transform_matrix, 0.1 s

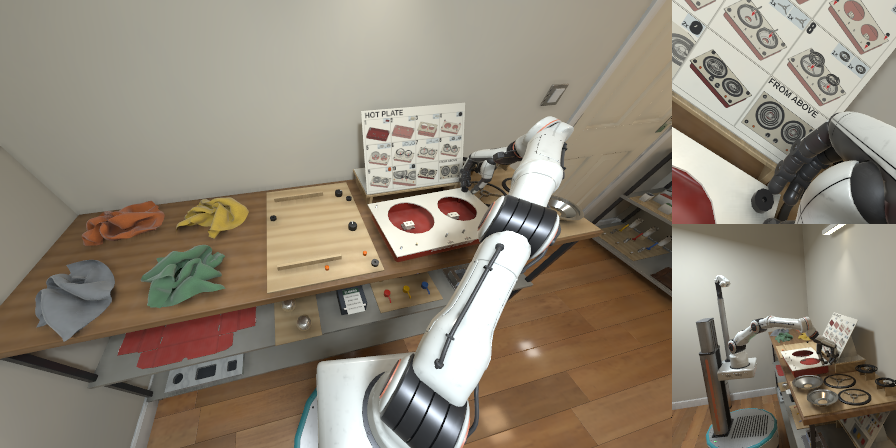R 712 -453 92, 0 0 -100, 99 14 0, 25, tips 21 43 177, 34 90 178, 9 89 178, -14 57 94, -30 56 84. Base. Head -5 45. Camera 23 146 622, 70 -6 -71, -9 -100 0
matrix: -0.135 0.991 -0.004 0.712 0.991 0.135 0.004 -0.453 0.005 -0.004 -1.000 0.092; gripper: 0.025; thumb: 0.021 0.043 0.177; index: 0.034 0.090 0.178; middle: 0.009 0.089 0.178; ring: -0.014 0.057 0.094; little: -0.030 0.056 0.084
base: 0.000 0.000 0.000
head: -0.087 0.787

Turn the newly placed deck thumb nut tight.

matrix: -0.134 0.991 -0.004 0.717 0.991 0.134 0.000 -0.426 0.000 -0.004 -1.000 0.092; thumb: 0.022 0.043 0.176; index: 0.033 0.088 0.178; middle: 0.009 0.090 0.178; ring: -0.014 0.057 0.093
base: 0.000 0.000 -0.001
head: -0.087 0.784
